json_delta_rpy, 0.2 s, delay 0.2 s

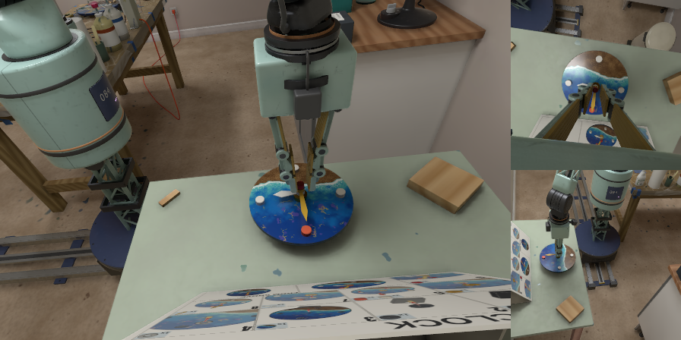R 685 -478 105, 0 0 -100, 100 0 0, 23. Camera 630 -841 493, -5 71 -70, 99 -3 -11

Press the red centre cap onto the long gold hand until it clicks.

{"arm": {"position": {"x": -3.6, "y": 2.2, "z": 12.9}, "rotation": {"roll": -1.5, "pitch": -1.4, "yaw": 0.1}, "grip": 0.36}}
